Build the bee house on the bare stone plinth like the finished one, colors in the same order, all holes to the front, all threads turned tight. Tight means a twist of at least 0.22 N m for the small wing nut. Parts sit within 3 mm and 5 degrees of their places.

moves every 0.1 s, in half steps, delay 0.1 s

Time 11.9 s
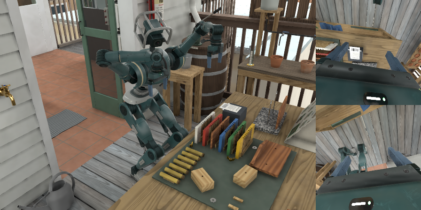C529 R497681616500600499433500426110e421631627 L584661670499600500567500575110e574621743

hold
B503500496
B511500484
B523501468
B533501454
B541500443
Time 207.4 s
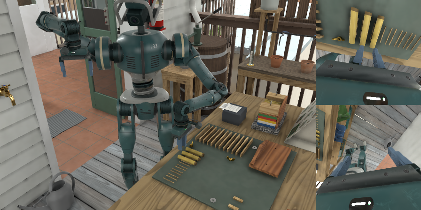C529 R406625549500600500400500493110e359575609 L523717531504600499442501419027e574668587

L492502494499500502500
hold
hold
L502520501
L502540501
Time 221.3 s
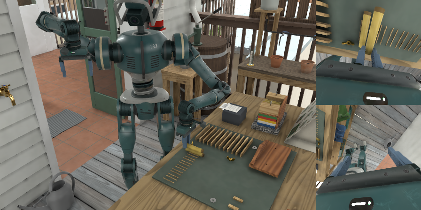C529 R406625549500600500400500493110e359576609 L532719541502600498441500419019e582669597

L586464564501498498500
L586466564
L588468565
L586468564502498501500
L586468564
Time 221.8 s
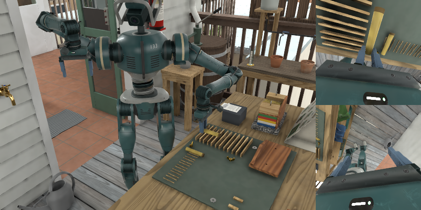C529 R406625549500600500400500493110e359576609 L555709558503600498442500418019e601654617

L586470564
L588472563500498500500
L588472563
L590472566e484352563
L590472566
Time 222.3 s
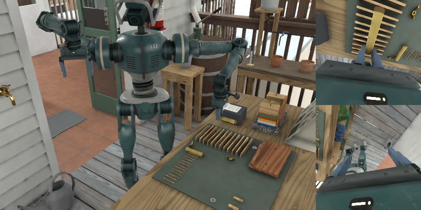C529 R406625549500600500400500493110e359576609 L579700575502600498444500417019e609618638

L590472564500498500500
L590474564503496499500
L590476564
L588478565
L588480565500500500500
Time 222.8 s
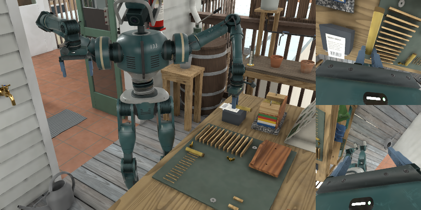C529 R406625549500600500400500493110e359575609 L603693592502600499446500416019e601592652

L590480566500498500500
L590480566
L590482566e487506536
L590484566501500498500e493514532
L590484566501498498500
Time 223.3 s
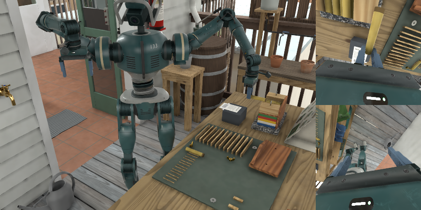C529 R406625549500600500400500493110e359576609 L627688610502600498447500415019e595588662

L588486563
L582492558
L561510545
L539530527
L521542513500498500500
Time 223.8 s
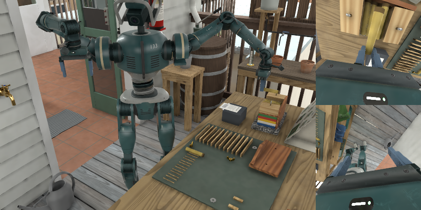C529 R406625549500600500400500493110e359576609 L649686626502600498448500415019e596593666

L507544503
L500528500501500498500
L498510499
hold
hold
